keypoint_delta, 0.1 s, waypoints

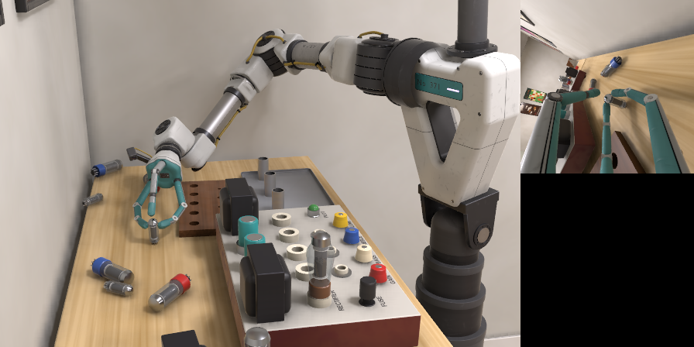R -220 518 1149, -3 32 -95, 1 95 32, 24, tips 0 -23 199, 15 7 201, -15 7 201. Base. Camera 570, 0 34 94, 100 1 0

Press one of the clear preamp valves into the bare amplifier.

R500501502501504502501495499t500500500i497500500m504501499 B500499500
